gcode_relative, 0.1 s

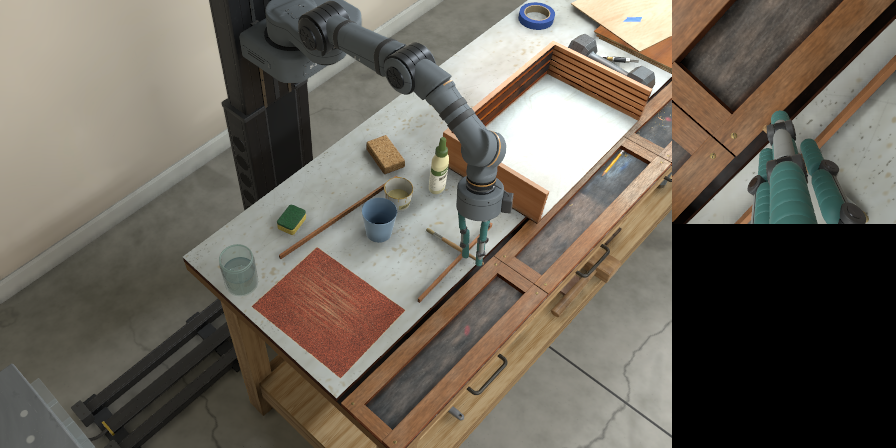R 775 -97 53, 18 -12 -98, -3 -99 12, 30. Base. Camera 1262 -990 1421, -45 42 -79, 70 71 -3

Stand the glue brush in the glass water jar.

G91 G1 X0.0 Y0.0 Z0.0 A0.0 B0.1 C0.0 S29.6
